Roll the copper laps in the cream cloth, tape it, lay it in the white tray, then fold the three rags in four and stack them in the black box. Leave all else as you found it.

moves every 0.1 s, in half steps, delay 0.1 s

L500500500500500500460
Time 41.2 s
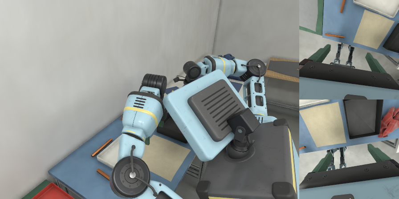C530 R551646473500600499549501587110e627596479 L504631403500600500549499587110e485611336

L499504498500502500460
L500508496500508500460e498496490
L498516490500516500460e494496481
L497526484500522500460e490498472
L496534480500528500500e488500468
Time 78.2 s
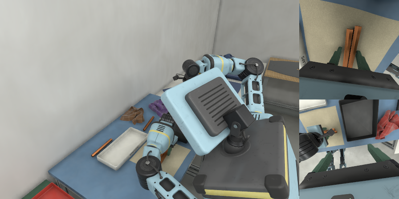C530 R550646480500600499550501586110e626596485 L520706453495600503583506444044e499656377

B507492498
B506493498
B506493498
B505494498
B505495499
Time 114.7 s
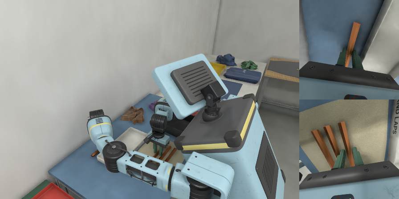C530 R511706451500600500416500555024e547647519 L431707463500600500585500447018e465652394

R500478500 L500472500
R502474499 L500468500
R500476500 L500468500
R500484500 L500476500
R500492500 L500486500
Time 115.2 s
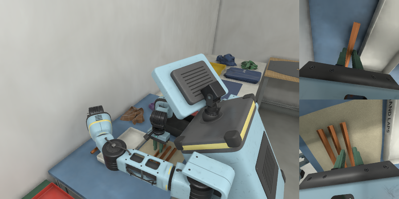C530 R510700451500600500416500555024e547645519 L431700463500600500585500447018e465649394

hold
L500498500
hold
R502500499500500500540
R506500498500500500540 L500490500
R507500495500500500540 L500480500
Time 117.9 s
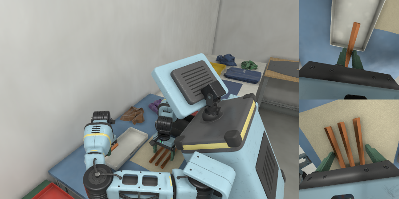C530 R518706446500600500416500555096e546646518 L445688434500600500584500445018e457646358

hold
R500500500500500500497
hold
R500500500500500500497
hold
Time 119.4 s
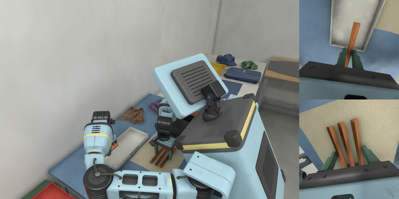C530 R517706446500600500416500555076e546646518 L445688434500600500584500445018e457646358

R500500500500500500497
hold
R500500500500500500497
hold
R500500500500500500497
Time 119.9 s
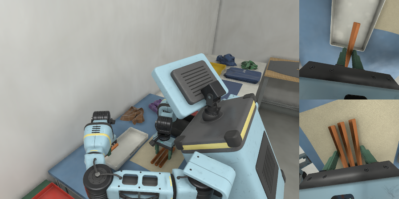C530 R518706446500600500416500555068e546646518 L445688434500600500584500445018e457646358

hold
R500500500500500500497
hold
R500498500500500500497
hold
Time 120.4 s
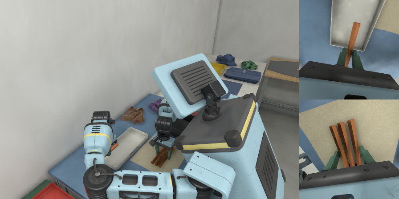C530 R517706446500600500416500555062e546646518 L445688434500600500584500445018e457646358

R500500500500500500497
hold
R501500502500500500497
hold
hold
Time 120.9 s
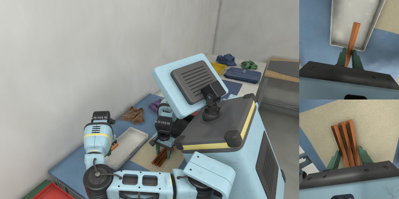C530 R517706446500600500416500555054e546646518 L445688434500600500584500445018e457646358

R500500500500500500497
hold
hold
hold
hold
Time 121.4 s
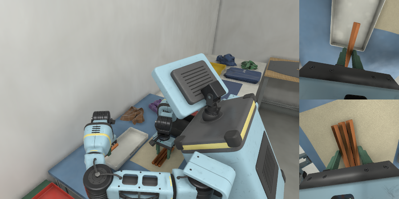C530 R518706446500600500416500555054e546646518 L445688434500600500584500445018e457646358

hold
hold
hold
hold
hold
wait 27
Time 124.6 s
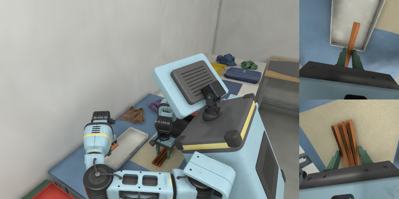C530 R518706446500600500416500555054e546646518 L445688434500600500584500445018e457646358

hold
hold
hold
R500500500501500502510
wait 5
R500496500 L503498501
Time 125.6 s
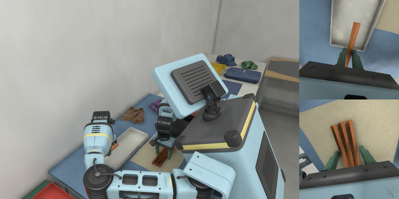C530 R517706446500600500416500555064e546646518 L445688434500600500584500445018e457646358

R500492500 L506498499
R500486500 L512498497
R502482499 L517498495
R502478499 L522498495
R500476500 L522498495
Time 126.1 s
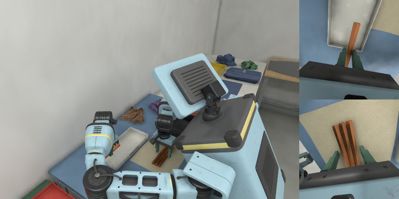C530 R518703446500600500416500555064e546645518 L448688433500600500584500445018e457646358

R501478502 L520498496
R504480505 L520498496
R510482509 L522498495
R516484513 L522498495
R521486517 L520498496e500494496
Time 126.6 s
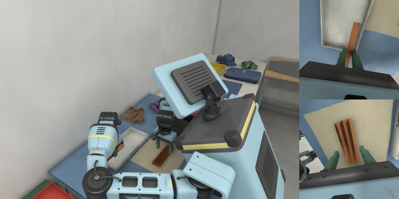C530 R519697447500600500416500555064e548642519 L453688432500600500584500445018e457646356

R522488521 L521498498e500492496
R525488522 L523498497
R525488522 L525498498
R525488522 L535498500
R525490522 L551502506
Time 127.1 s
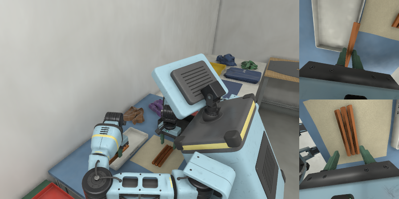C530 R525694453500600500416500555064e554640525 L460688431500600500584500445018e457646355

R525490522e526486519 L566504513
R525488522e527488517 L578504519
R526488524e528492520 L585504520
R525488522 L587504521
R527490521 L587508519
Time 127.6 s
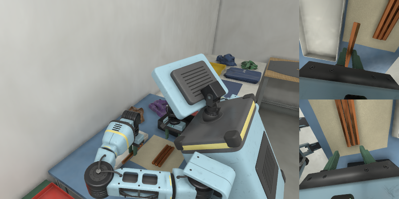C530 R532690460500600500416500555064e561638531 L480690436499600500584501445018e457646362

R525488522 L587506519
R525490522 L587506521e510494559
R525490522 L587506521e515492565
R525488522 L585506520e517492565
R525488522 L582506519
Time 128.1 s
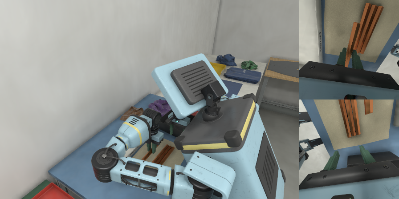C530 R539687466500600500416500555064e570637536 L504692442500600500584500445018e459645377

R525488522 L573508517
R525488522 L561512515
R524490520 L541518509
R521492519 L519520505
R514492513 L507518501
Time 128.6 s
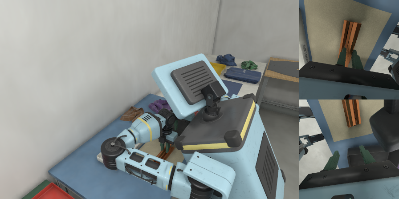C530 R545684472500600500416500555064e580636540 L520696446500600500584500445018e464646392

R510494509 L502512499
hold
R501500502
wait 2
L498500501
L498502501
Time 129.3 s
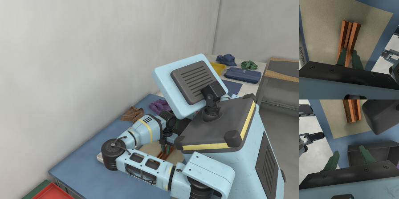C530 R547683473500600500416500555064e584636542 L520698446500600500584500445018e464648393

L498506501
L498508501
L498508501
L500508500
L500508500
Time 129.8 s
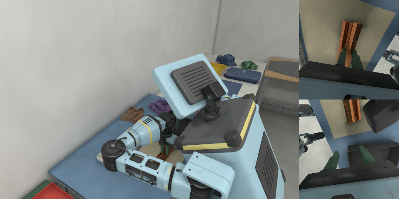C530 R547683473500600500416500555064e584636542 L520700446500600500584500445018e464649392

L500506500
L500504500
L500502500
hold
hold
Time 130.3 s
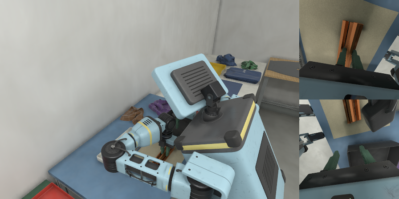C530 R547683473500600500416500555064e584636542 L520702446500600500584500445018e464650392

L500504500498500501510
L500504500498500501504
hold
hold
hold
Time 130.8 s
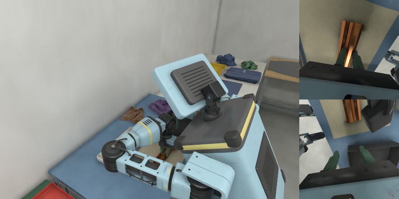C530 R547683473500600500416500555064e584636542 L520702446500600500584500445022e464650393

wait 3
R502500499500500500462 L500496500500500500504
R501502497 L500490500
R500504496 L500484500
R500504496 L500480500
R501504493 L500478496
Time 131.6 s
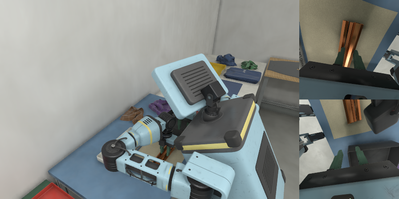C530 R547684473500600500416500555033e583636542 L520700446500600500584500445026e464649393

R501504493 L500478489
R501506493 L498480470
R501506493 L497482453
R502506490 L498486440
R500506485 L499488433
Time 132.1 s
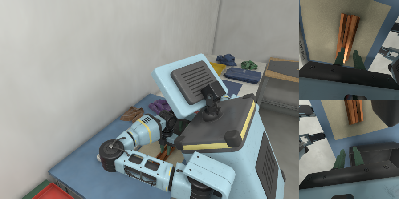C530 R548685471500600500416500555026e581637541 L520695440500600500584500445026e462646388

R497510468 L500492439
R494516450 L505500450
R491522434e422492460 L511508465e496496485
R491526428e415494450 L518516475
R493530438e427502453 L521520482
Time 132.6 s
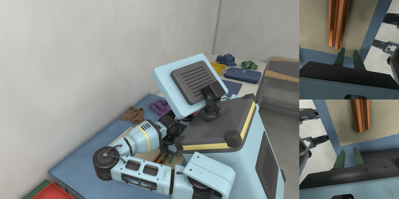C530 R547689460500600500416500555026e569636535 L521694425500600500584500445026e459645379

R498534455 L520522487
R502538475 L520522487
R504536489 L519520488
R503528497 L514514492
R502518499 L509510496
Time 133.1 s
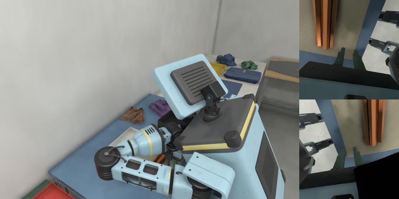C530 R546698450500600500416500555026e556640527 L526700421500600500584500445026e460648382

hold
hold
R500500500
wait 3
R500504500500500500496 L500504500500500500496
R497508499 L500508500
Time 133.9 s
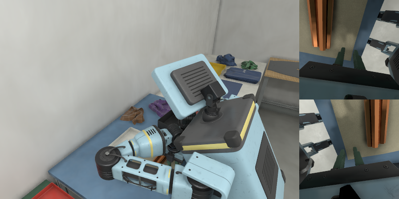C530 R547701450500600500416500555026e555641527 L528701421500600500584500445026e460649383

R495514498 L499514503
R494518496 L499520503
R495520498 L499518503
R495518498 L499516503
R497512499 L498512501
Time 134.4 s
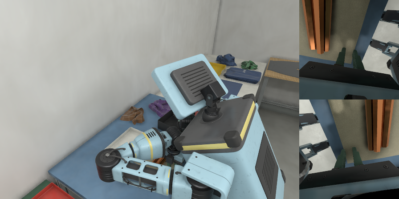C530 R545705449500600500416500555022e554644526 L527705421500600500583500445022e460652383

R497508499 L500508500
R500506500 L500506500
hold
hold
hold
R498502501500500500497 L500504500500500500497
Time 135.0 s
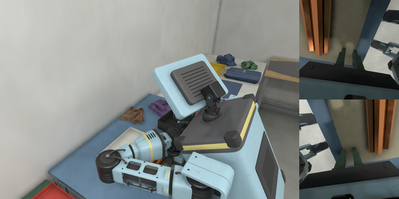C530 R545707449500600500416500555022e554646526 L527707421500600500584500445022e460653383

L498504501
R497502503499500498497 L496504502500500500497
hold
R497502503500500500497 L497504503500500500497
R494502502 L495504504
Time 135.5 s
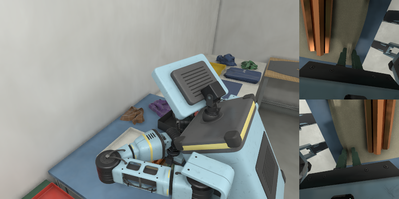C530 R545707449500600500416500555013e554646526 L527707422500600500584500445013e460653382

R496502502500500500497 L494504502500500500497
R497502503
R499502503500500500497 L498504501500500500497
hold
R500502500500500500497 L500504500498500501497
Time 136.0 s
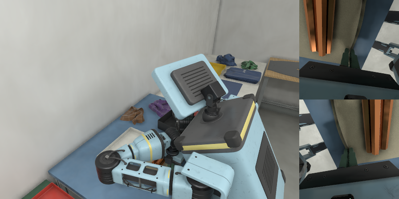C530 R544707450500600500416500555004e555646527 L526707422500600501584501445005e460653382

hold
hold
R498498501 L498500501
R498494501 L496494502
R494486502499500498507 L494486502499500498507
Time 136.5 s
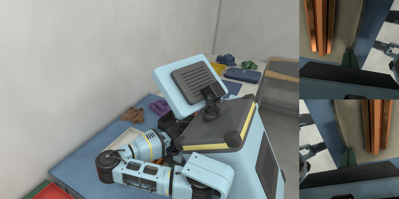C530 R544707450500600500416500555002e555646527 L526706422499600500584500445002e460653382

R493478505 L493478505
R490476507498500496500 L492476506498500496500
R488476507498500494500 L490476507495500493500
R487478510495500493500 L486478508494500492500
R487480510494500492500 L485480511494500492500
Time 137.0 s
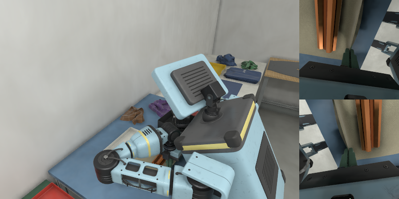C530 R541701452503600498416504555002e557643528 L523701424504600497583496445002e459650380

R485482511493500490500 L485482511494500492500
R483484512493500488500 L483484512493500490500
R483488512493500488500 L483486512493498488500
R485490511493500488500 L485488511491500489500
R488492507494500492500e507496506 L488492507493500490500
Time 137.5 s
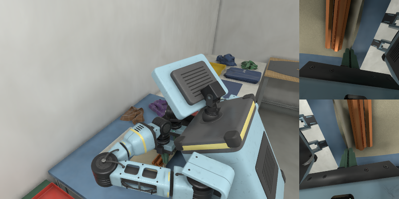C530 R537696454514599492417516554002e560644531 L519696427513599491583484446002e459650376

R492494506496500495500e506494504 L493496505
Re503498503 L496498502499500498500
hold
R500500500
hold
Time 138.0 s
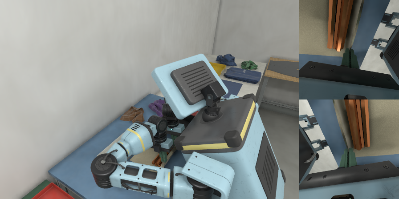C530 R535695455517598489418520553002e561643531 L517695428517598489582480446002e458651375

hold
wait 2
R498500501498500496500 L499500503498500496500
R495500504496500495500 L495500504496500495500
R490500507494500492500 L490500507494500492500
R485500511491500489500 L486500508493500488500
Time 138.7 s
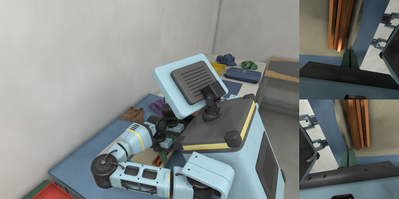C530 R535695456519597488418523553002e561644531 L517695428519597488582477447002e458651375

R485500511490500487500 L484500509492500486500
R483500512492500486500 L485500511492500486500
R483500512492500486500 L483500512490500487500
R484502509490500487500 L483500512490500487500e502504504
R485504511490500487500 L485502511490500487500
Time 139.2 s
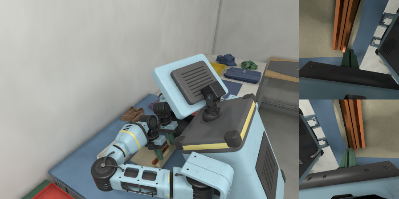C530 R531695459531593480422537551002e561648532 L513695431531593480578463449002e458654375

R483506512492500486500 L485504511492500486500
R483508512492500486500 L483506512492500486500
R485506511492500486500 L483506512490500487500
R485504511492500486500 L485506511490500487500
R485504511491500489500 L487504510493500488500
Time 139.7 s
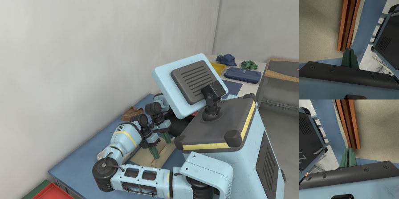C530 R526697461543586472428551547002e559652530 L508696434543586472572449453002e459657377

R488504507494500492500 L488504507494500492500
R493504505498500494500 L493502505496500495500
R496502502
hold
hold
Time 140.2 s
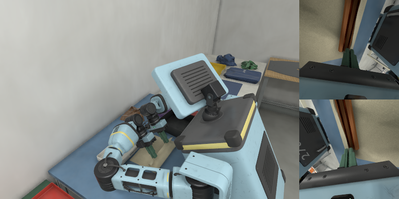C530 R524697463549581468432559544002e558655529 L506697435549581468568441456002e460659378

L498500501
hold
R499500503 L496502502499500498500
R495502504497500499500 L495502504498500496500
R490504507496500495500 L492504506498500496500
R487506510498500494500 L488506507496500495500
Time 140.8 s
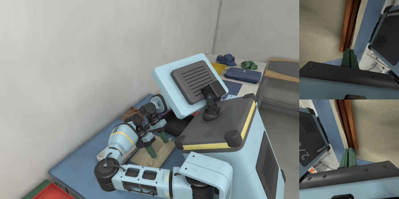C530 R523698463549581468432559544002e558655529 L505697436550580467567440456002e460660379

R487506510498500494500 L486506508496500495500e501496508
R486506508496500495500 L487506510496500495500e500486511
R490504507497500497500 L491504508498500496500e500488504
R493502505499500498500 L493502505499500498500e500488504
L496500502
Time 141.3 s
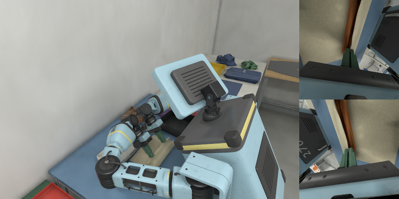C530 R520699466553577465435564542002e556657527 L502699438553577465564436458002e460659381

hold
hold
hold
L498500501500500500512
hold
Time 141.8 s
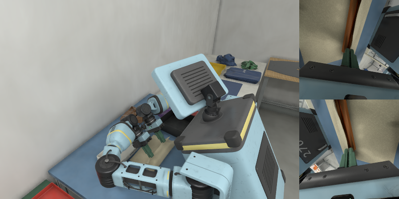C530 R520699466554577465436564542002e556657527 L502699438553577465564436458002e460658381

hold
hold
hold
hold
hold
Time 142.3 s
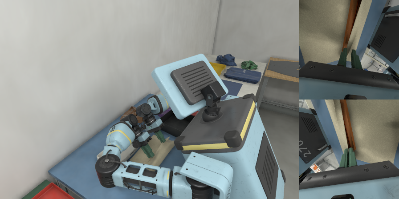C530 R520699466554577465436564542002e556657527 L501699438553577465564436458014e460658381

L496498502
L491496504501500502500
L484492509504500505500
L480488513505500507500
L476486515506500508500
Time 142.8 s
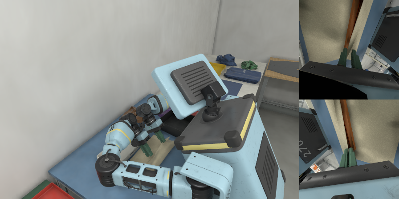C530 R520699466554577465436564542002e556657527 L499698440552579466566438457014e460657381

L478484514507500512500
L479484511508500514500
L481484511511500515500
L482484510511500515500
L484484509510500513500
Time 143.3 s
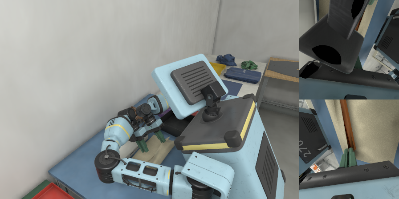C530 R520699466554577465436564542002e556657527 L493693443542587473572450452014e460652381

L488488507507500510500
L493492503503500507500
L496498502502500504500
hold
L500500500
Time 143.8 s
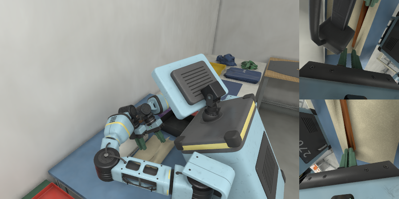C530 R520699466554577465436564542002e556657527 L491691444535591477576458450014e460649381

hold
R498500501500500500512
hold
R500500500
hold
hold
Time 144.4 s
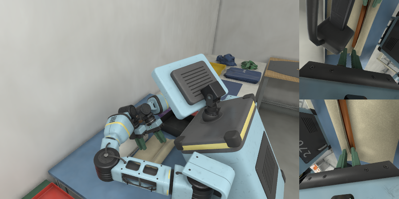C530 R519699466554577465436564542014e555657527 L491691444535591477576458450014e460649381

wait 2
R497498503
R492496506501500502500
R485492511502500506500e497484499
R480488515505500507500
R479486518506500508500
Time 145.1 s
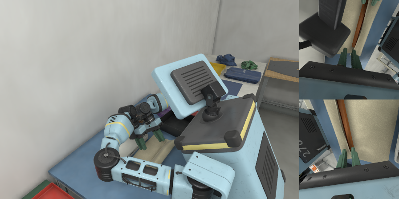C530 R517698468552579466434562543014e555656527 L491691444535591477576458450014e460649381

R479486518507500512500
R480484515510500513500
R484482513511500515500
R485484511511500515500
R485484511510500513500
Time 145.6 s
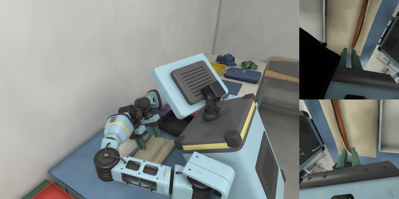C530 R512693472542587473427550547014e555651527 L491691444535591477576458450014e460649381

R489488509507500510500
R493492505503500507500
R497496503502500504500
hold
hold
